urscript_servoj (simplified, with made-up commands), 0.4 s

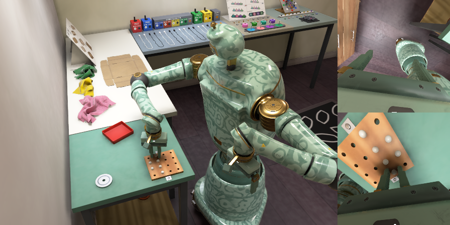R joints 97 22 -92 103 116 -106 59, 477 -53 25, 0 -1 -100, 83 -56 1, 23. L joints 87 84 -58 144 151 -128 107, 313 320 136, -9 0 -100, 0 -100 0, 110. Torso joints 213. Base. Camera 843 780 924, -38 -71 -59, -87 50 -4
right: servoj([1.6846, 0.3856, -1.5980, 1.8009, 2.0191, -1.8528, 1.0325])
right: rq_move(202)
left: servoj([1.5114, 1.4740, -1.0170, 2.5090, 2.6335, -2.2338, 1.8590])
left: rq_move(0)
set_torso([0.213])
set_base([0.000, 0.000, 0.0000])

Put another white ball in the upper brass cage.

right: servoj([1.6795, 0.3846, -1.5993, 1.7972, 2.0114, -1.8491, 1.0285])
right: rq_move(229)
